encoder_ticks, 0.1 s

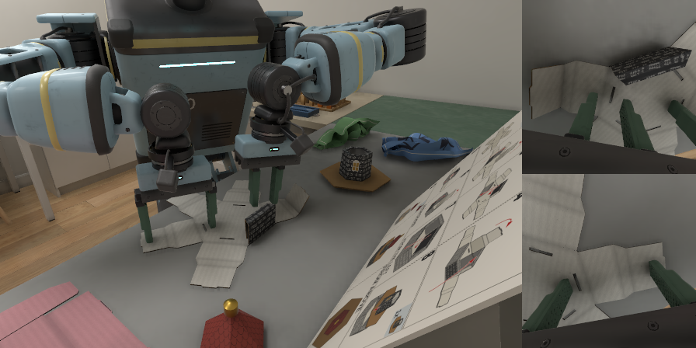R joints 120 33 -95 115 -96 86 -99, 443 -112 15, 0 -2 -100, 2 -100 2, 99. L joints 131 25 -103 112 93 -72 86, 441 47 36, 1 -10 -100, 0 -100 10, 30. Torso joints 317. Base. Camera 919 -150 337, -84 33 -44, 38 93 -1
3409,2421,971,3357,961,3031,926,99,3535,2331,871,3324,3104,1224,3032,30,317,0,0,2048

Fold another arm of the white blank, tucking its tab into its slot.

3407,2409,961,3348,955,3039,936,100,3538,2295,858,3301,3104,1197,3043,30,315,0,0,2048
